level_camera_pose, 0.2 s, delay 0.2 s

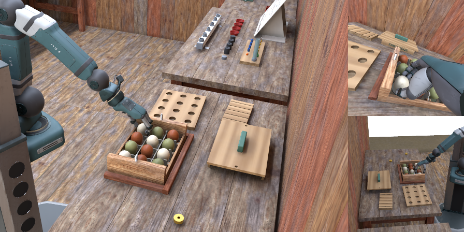R -71 802 1176, 25 94 24, 82 -8 -56, 41, tips 15 19 125, 22 74 126, 3 74 126. Base. Camera 858, 3 54 84, 100 -6 0
R482701544525594524582492444041t500500500i500500500m500500500 B500500500

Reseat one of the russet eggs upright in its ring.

R482696544525594524582492444040t500501500m500499500
